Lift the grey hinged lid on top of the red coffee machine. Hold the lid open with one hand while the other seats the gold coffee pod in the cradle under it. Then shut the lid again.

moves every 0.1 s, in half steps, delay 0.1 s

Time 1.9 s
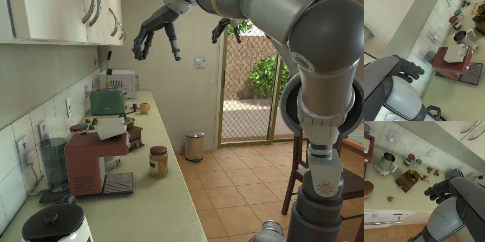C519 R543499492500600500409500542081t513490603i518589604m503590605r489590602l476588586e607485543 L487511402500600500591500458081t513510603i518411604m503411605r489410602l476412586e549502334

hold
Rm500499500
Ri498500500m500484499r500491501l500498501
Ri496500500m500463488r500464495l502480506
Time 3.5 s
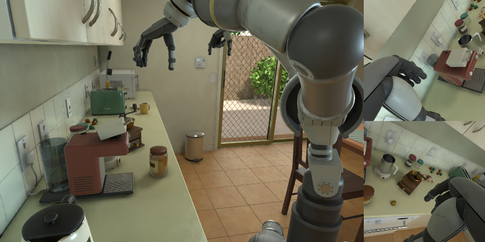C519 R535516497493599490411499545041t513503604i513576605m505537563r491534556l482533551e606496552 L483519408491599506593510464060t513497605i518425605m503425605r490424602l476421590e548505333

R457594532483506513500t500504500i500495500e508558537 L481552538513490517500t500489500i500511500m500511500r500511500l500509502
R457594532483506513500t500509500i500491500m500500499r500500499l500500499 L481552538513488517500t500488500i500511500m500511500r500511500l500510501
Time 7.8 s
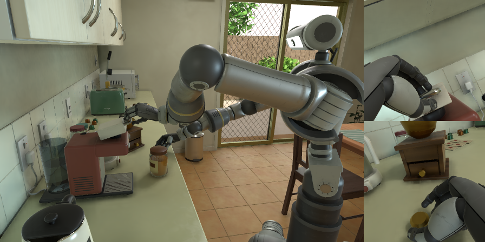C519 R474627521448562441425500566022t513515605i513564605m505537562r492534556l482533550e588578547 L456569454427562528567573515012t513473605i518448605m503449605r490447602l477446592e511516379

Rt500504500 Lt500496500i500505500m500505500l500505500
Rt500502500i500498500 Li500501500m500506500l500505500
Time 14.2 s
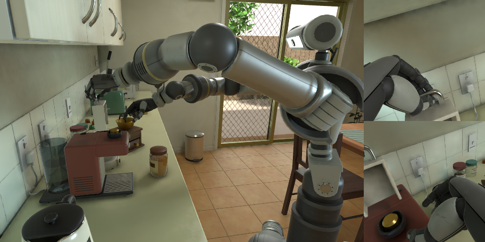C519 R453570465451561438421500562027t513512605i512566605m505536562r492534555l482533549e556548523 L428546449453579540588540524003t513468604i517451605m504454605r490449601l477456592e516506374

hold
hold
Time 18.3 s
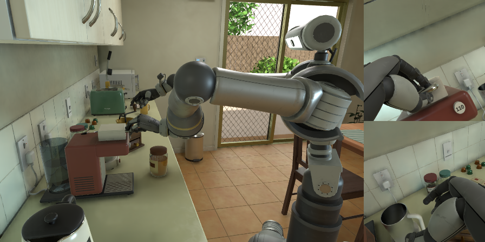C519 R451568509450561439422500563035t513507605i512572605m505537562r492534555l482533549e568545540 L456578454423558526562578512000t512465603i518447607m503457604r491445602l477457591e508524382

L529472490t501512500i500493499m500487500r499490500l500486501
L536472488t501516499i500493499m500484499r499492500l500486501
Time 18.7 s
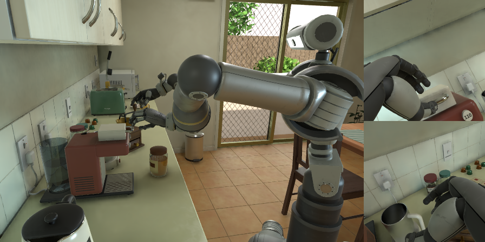C519 R451568509450561439422500563035t513507605i512572605m505537562r492534555l482533549e568544540 L463571452422557526562578512029t513480603i518439605m502439604r490433602l476441592e510521379

L582478489501500489500t500504501i500497500r500494500e510478483
L588478489503500489500r500498500e508478492
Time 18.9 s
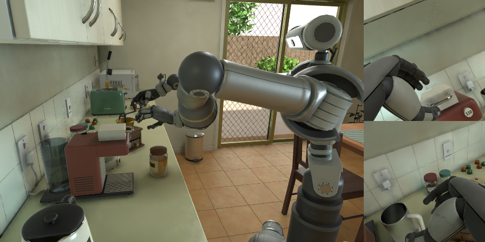C519 R451569509450561439422500563035t513507605i512572605m505537562r492534555l482533549e568545540 L470569451424560526564575513039t513486604i518435606m503435605r490427602l476434592e511519377

L575484493501500489500r500501500e505486495
L552490494500500492500r500502500e503494497
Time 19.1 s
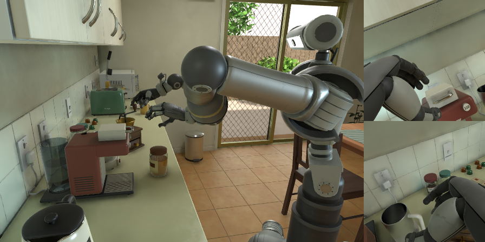C519 R451568509450561439422500563035t513507605i512572605m505537562r492534555l482533549e568545540 L480567450427563527567573514040t512487604i518434605m503435605r490426602l476433592e512517375

L526494497501500496500r500503500
hold
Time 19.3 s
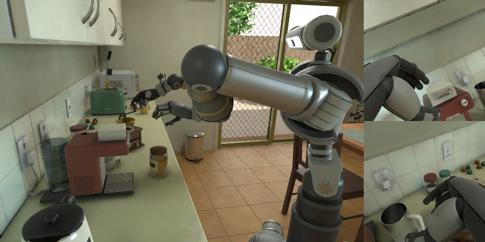C519 R451568509450561439422500563035t513507605i512572605m505537562r492534555l482533549e568545540 L485566450429564527569571514040t513487604i518434605m503435605r490427602l476433592e512516375

Lr500503500
Lr500503500
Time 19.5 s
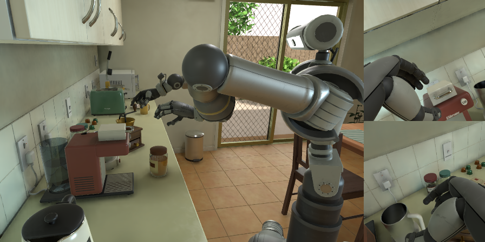C519 R451568509450561439422500563035t513507605i512572605m505537562r492534555l482533549e568545540 L485566449429565527569571514040t513487604i518434605m503435605r490429602l476433592e512516375

Lr500503500
Lr500503500
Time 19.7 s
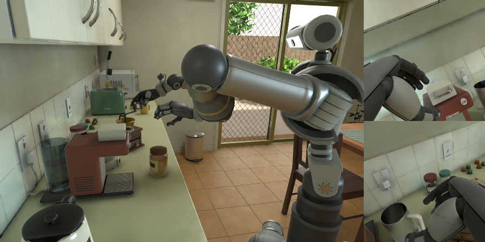C519 R451569509450561439423500563035t513507605i512572605m505537562r492534555l482533549e568545540 L485566449429565527569571514040t513487604i518434605m503435605r490431602l476433592e512516375

Lr500503500
hold
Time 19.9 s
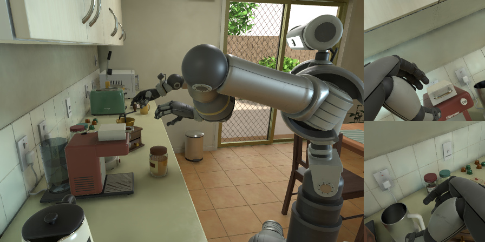C519 R451568509450561439422500563035t513507605i512572605m505537562r492534555l482533549e568545540 L485566449429565527569571514040t513487604i518434605m503435605r490433602l476433592e512516375

hold
hold
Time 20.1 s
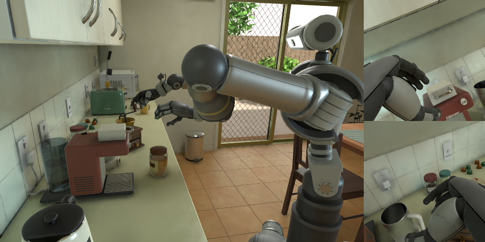C519 R451568509450561439422500563035t513507605i512572605m505537562r492534555l482533549e568545540 L485566449429565527569571514040t513487604i518434605m503435605r490434602l476433592e512516375

hold
hold
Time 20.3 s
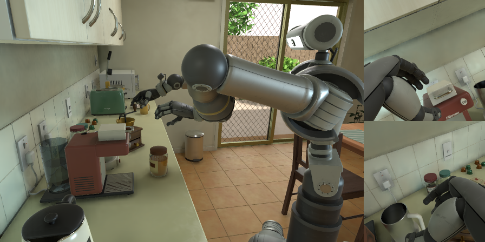C519 R451568509450561439422500563035t513507605i512572605m505537562r492534555l482533549e568545540 L485566449429565527569571514040t513487604i518434605m503435605r490434602l476433592e512516375

hold
hold
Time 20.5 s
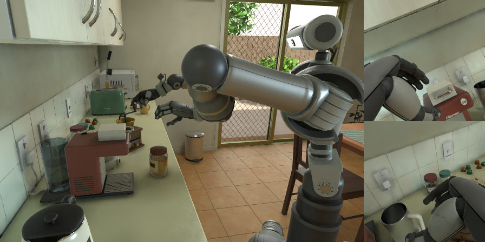C519 R451568509450561439422500563035t513507605i512572605m505537562r492534555l482533549e568545540 L485566449429565527569571514040t513487604i518434605m503435605r490434602l476433592e512516375

done
